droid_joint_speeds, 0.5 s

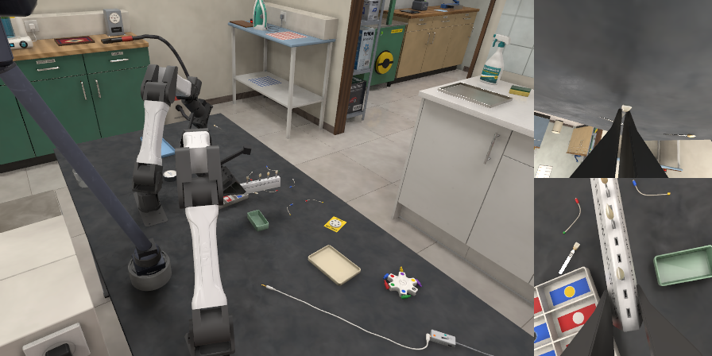R joints 74 48 56 67 120 -106, 317 158 86, 52 -1 -85, -3 -100 0, 27. L joints -55 36 85 21 78 -14, 387 719 26, 52 37 -77, -59 80 -2, 4. Camera -62 -728 727, 40 75 -53, 89 -45 3

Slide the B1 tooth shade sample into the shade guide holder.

[0.00, 0.00, 0.00, 0.00, 0.00, 0.00, 0.71, 0.29, -0.13, -0.09, 0.48, -0.20, 0.57, 0.95]
